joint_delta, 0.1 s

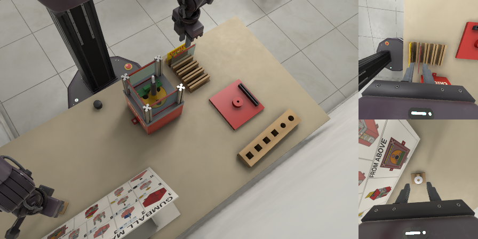R joints 94 55 -126 70 -59 13 -14, 514 -455 868, 0 0 -100, -85 -53 0, 44. L joints 114 55 -128 131 -67 -2 -112, 346 215 956, 0 0 -100, 100 -6 0, 23. Torso joints 789. Base. Camera 767 -237 1783, -23 27 -93, 64 77 7

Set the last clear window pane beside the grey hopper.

R498499500499501500500500 L484501507495499491496500 T501 B500500500
